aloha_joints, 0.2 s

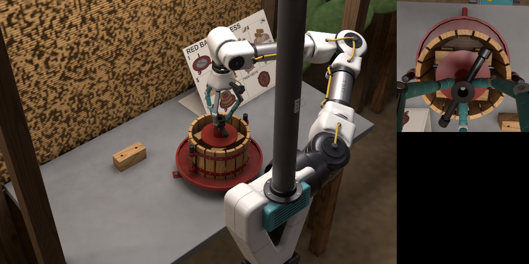R joints 117 59 -92 129 109 -96 8, 464 -217 226, 3 0 -100, 45 89 1, 30, tips 0 -21 198, 17 11 198, -19 12 199. Torso joints 313. Base. Camera -600 707 1422, 59 -46 -66, -63 -78 -1
[2.034, 1.026, -1.601, 2.258, 1.898, -1.673, 0.147, 0.17, 0.000, -0.021, 0.198, 0.017, 0.011, 0.198, -0.019, 0.012, 0.199, 0.313, 0.000, 0.000, 0.000]

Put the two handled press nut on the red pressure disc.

[2.041, 1.019, -1.621, 2.261, 1.890, -1.668, 0.455, 0.09, 0.000, 0.006, 0.188, -0.016, -0.008, 0.183, 0.015, -0.013, 0.181, 0.313, 0.000, 0.000, 0.000]
